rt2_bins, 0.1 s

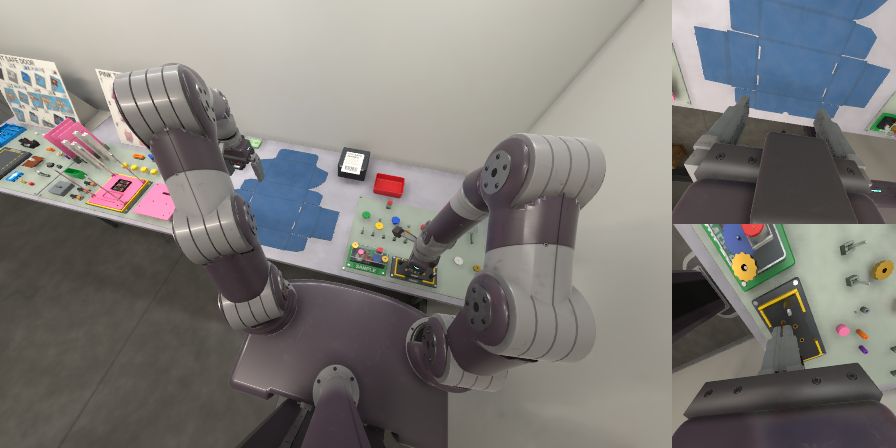R 297 -160 60, -1 0 -100, 96 -27 -1, 2. L 417 417 212, 0 0 -100, 0 -100 0, 94. Base. Camera 6 17 753, 48 12 -87, 24 -97 0

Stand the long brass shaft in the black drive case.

0 128 128 128 128 128 128 255 128 128 128 128 128 128 0 128 128 128
